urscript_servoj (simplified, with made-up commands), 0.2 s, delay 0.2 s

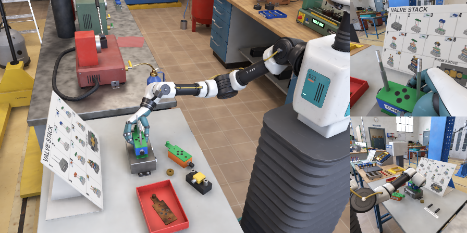R joints 17 41 85 73 -57 11, 549 -377 917, 15 61 -77, 99 -14 7, 39, tips 16 20 124, 22 75 125, 5 73 125, -12 72 121, -27 70 109. Torso joints 382. Base. Camera 906 539 1725, -41 -71 -58, -88 48 2
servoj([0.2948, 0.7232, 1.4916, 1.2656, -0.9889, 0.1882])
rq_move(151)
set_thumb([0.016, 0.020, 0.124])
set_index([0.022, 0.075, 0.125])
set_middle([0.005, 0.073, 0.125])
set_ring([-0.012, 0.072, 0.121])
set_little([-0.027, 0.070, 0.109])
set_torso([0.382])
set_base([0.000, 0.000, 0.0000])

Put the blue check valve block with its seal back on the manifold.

servoj([0.2969, 0.7033, 1.4575, 1.2658, -0.9783, 0.1513])
rq_move(190)
set_thumb([0.021, 0.072, 0.099])
set_index([0.021, 0.045, 0.115])
set_middle([0.005, 0.057, 0.119])
set_ring([-0.012, 0.065, 0.120])
set_little([-0.028, 0.068, 0.109])
set_base([0.000, 0.000, -0.0003])
